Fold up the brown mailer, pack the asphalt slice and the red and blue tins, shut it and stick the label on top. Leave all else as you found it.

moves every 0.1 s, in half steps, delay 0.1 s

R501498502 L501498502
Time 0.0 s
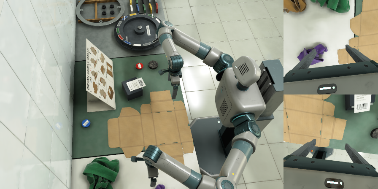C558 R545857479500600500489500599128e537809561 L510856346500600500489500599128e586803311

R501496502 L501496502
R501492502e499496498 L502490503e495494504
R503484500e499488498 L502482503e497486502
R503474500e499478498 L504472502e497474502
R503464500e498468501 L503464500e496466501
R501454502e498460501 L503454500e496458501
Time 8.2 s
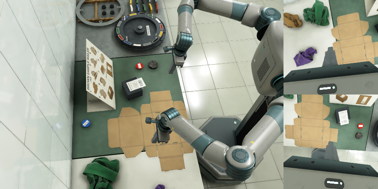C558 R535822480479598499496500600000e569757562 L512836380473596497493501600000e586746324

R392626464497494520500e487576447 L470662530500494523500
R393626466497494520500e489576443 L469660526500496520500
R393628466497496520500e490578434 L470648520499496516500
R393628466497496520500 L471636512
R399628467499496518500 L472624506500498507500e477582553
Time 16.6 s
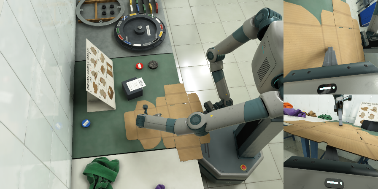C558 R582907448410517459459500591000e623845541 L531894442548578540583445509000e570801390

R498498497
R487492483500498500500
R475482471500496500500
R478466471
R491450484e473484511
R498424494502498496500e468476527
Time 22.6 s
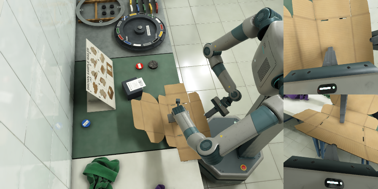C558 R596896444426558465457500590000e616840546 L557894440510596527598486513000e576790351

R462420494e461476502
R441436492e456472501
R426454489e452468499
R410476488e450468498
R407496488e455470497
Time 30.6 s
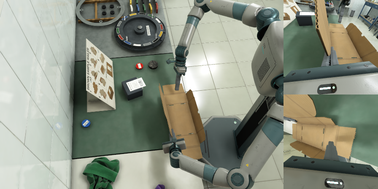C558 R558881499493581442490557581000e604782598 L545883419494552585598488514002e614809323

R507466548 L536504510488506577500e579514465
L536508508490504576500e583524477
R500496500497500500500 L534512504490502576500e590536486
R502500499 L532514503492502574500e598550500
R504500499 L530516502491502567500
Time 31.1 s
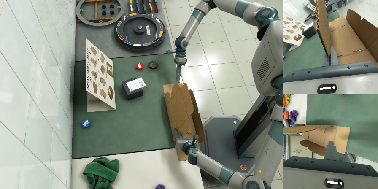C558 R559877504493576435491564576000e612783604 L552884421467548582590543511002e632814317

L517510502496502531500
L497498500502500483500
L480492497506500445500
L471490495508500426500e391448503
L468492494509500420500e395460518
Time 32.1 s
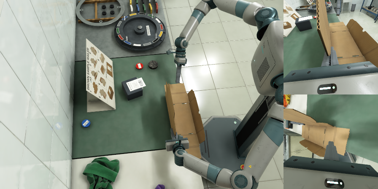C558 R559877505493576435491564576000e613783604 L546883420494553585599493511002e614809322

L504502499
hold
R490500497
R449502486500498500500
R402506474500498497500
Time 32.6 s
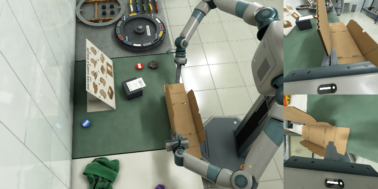C558 R557877504493576435491564576000e611784603 L546883420494553585599493512002e614809322

R371508463500496497500
R369510457502498496500e411532410
R399518447500498497500e420528412
R433526435
R470538422
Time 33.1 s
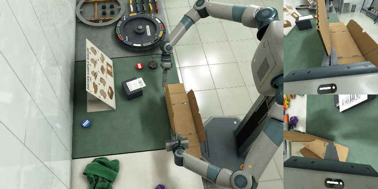C558 R534880495497576435491565576000e595790586 L546883420494553585599492512002e614809322

R495540421 L503502500500500503500
R516530442501502504500
R534516472500506507500
R558504493500512513500
R577498499499516518500e526468551
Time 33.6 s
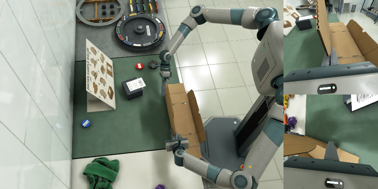C558 R536886484493576435491564576000e593794582 L546883420494553585599492511002e614809322

R577492489497516520500e516464541
R569490478496514518500e519488528
R557492469495510514500e537530519
R549496452497512512500
R539496440498514517500
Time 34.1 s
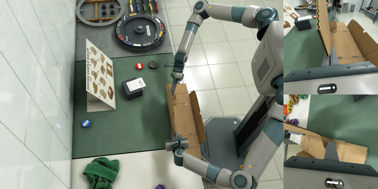C558 R549885480477573436491564576000e600795589 L546883420496553585599492510003e614809322

R522498420497516520500
R499498410497520522500
R478500416497518520500
R465500431
R467500457
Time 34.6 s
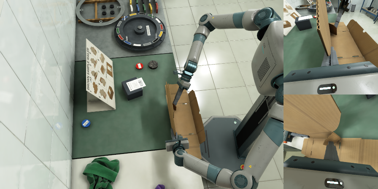C558 R550885464461568438491564576000e610816580 L546883420494553585599492511002e614809322

R479500479
R504500512500500500500
R532496548500496497500
R538496579501490489500
R523498596502484483500
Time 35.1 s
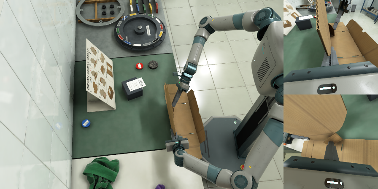C558 R551885467463569438491564576000e611814583 L546883420494553585599492512002e614809322

R505498595501482479500
R505496589503482478500
R518494582503484478500
R536490580503482478500e473404533
R550490582505482476500e509444538
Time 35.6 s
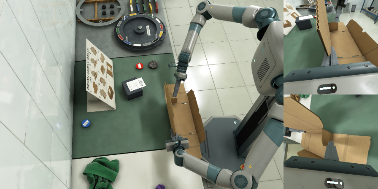C558 R554885485481574435491564576000e602792593 L546883420494553585599492512002e614809322

R565490581502480476500e541478544
R589492573503484480500e561492549
R610498562500488487500e570492552
R628506545e572490551
R626512527500500500500
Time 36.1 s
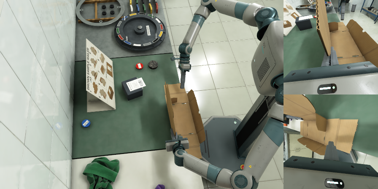C558 R572884500497576436491564576000e614787603 L546883420494553585599493512002e614809322

R603516497500502503500
R571518471
R540520444
R520520434
R496508445499500498500
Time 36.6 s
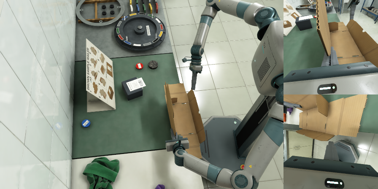C558 R587888494495576435491564576000e619792604 L546883420494553585599493512002e614809322

R473494465500498497500
R445478477501494494500
R428468475501490489500
R428466462502488486500e414478450
R443466445500490487500e419486444
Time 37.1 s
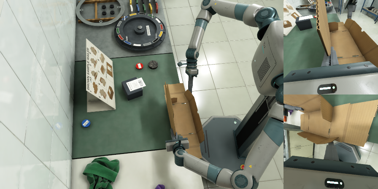C558 R577885487502577436491564576000e608792597 L546883420494553585599493512002e614809322

R468472429501492492500
R492480418
R521492413
R542502417
R553512431
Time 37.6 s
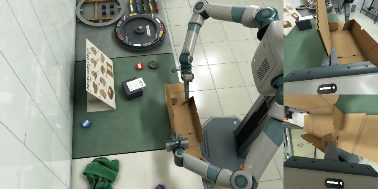C558 R575882471508577437491564576000e597793586 L546883420495553585599493511002e614809322

R552518450
R538514471
R514504492
R478488524
R447478556
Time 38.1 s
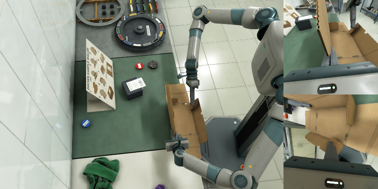C558 R581884466507577436491564576000e597798583 L546883420495553585599493511002e614808322

R442482582e507448542
R455490592500502500500e521458547
R476496577504504505500e522466541
R489492551508508514500
R498486527513510520500
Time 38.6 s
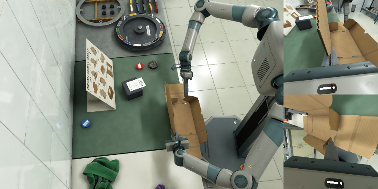C558 R572881481504578438491563577000e600789592 L546883420494553585599493512002e614809322

R500480513518512527500
R498476507518516529500e537530515
R496474505519516531500e549552511
R495474506518518534500e555566506
R492472506522518541500e554580491
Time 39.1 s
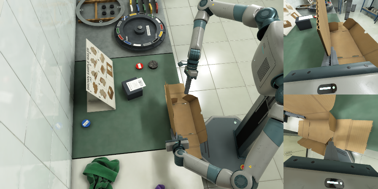C558 R571877483482584449488550586000e608795595 L546883420494553585599493512002e614809322

R490472500526522551500e546592475
R487470493529522561500
R482470483531522570500
R481472475531520577500
R481474469532520581500
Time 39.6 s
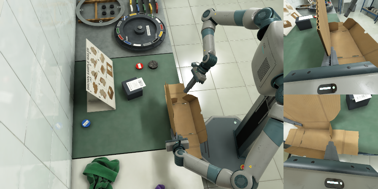C558 R569872483447578468485528595000e615810590 L546883420494553585599493512002e614809322

R483474465532518584500
R488474464530516578500
R497482472523512556500
R501490484513506530500
hold
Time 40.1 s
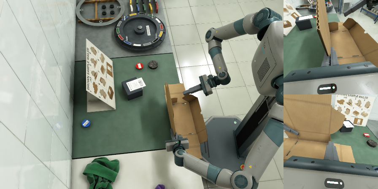C558 R566867476411545490489501599000e623834568 L546883420494553585599493512002e614809322

R502498499
hold
R503500500500500500540
R497510500498500514540
R493528500495500536540e526516495
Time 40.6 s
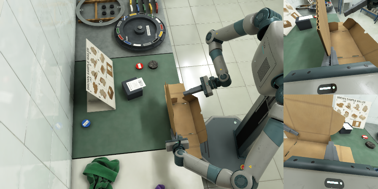C558 R565868476410543490489500599000e624835567 L546883420494553585599493512002e614809322

R489548499495498546540e532522486
R488562497494498542540e526524478
R484564495497498525513
R481560495497498512500
R478548497500498503500
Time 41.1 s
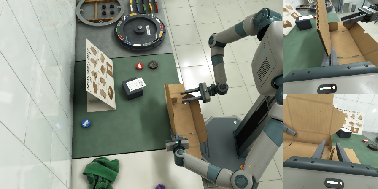C558 R562879475402519489489500599047e628840563 L546883420494553585599493512002e614809322

R476532498499498496500
R474522499502500486500
R474520499504500472500e470484503
R476518498504500469500
R478512497504500472500
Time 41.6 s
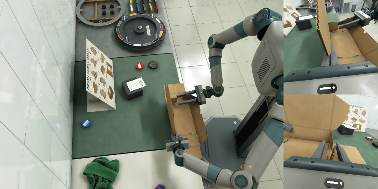C558 R556885475405530489488500599047e625838562 L546883420494553585599493512002e614809322

R475506497503500480500
R472504496502500483500
R471504495501500484500
R470506490501500484500
R477506490501500489500
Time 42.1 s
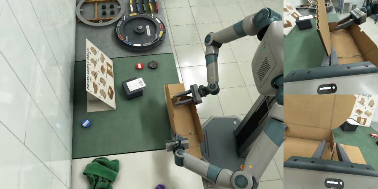C558 R551887473410542489488500599047e620836562 L546883420494553585599493512002e614809322

hold
hold
R500500500
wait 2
R501498502500500500460
R501498502500500500460
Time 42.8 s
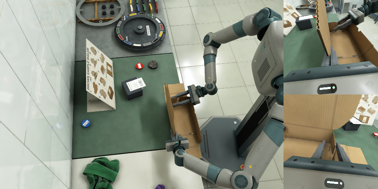C558 R549888472411545489488500599046e618835561 L546883420494553585599493512002e614809322

R501498502500500500468
hold
hold
hold
L502502503501500502527
hold
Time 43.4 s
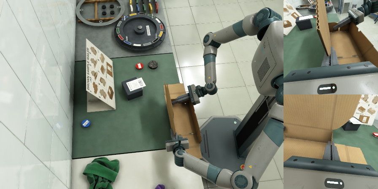C558 R549887473411545489488500599002e618835561 L546883419494553585599493512005e614809322

hold
hold
L504492495
L505474464
L508452428
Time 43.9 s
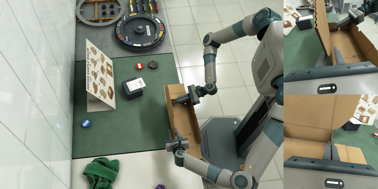C558 R549887472411545489488500599002e618835561 L546883419494552585599493512029e615808321

L510438404
L510438401499496496500e531444446
L503454415499478478500e525444453
L496474432497460457500
L491496452497442440500
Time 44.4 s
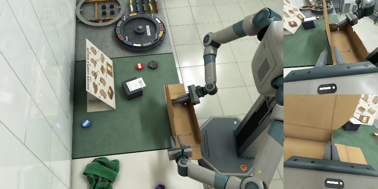C558 R549887472411545489488500599002e618835561 L547873401491554584597487518029e622797311

L489506466496432430500
L488516474496426425500
L487520477494422424500
L487524480494422424500e469456496
L490524480494424424500e460454500
